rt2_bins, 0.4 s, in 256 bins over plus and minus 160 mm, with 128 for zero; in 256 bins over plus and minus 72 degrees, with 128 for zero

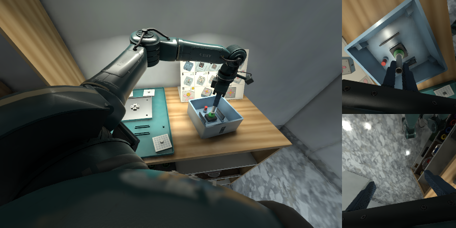R 295 -294 320, 0 0 -100, 0 100 0, 110. L 545 188 131, 0 1 -100, -97 -23 0, 15. Base. Head 43 46. Camera 88 56 483, 51 48 -71, 69 -73 0

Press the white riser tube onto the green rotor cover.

0 128 128 128 128 128 128 0 128 128 121 128 128 128 255 128 128 128 128 128
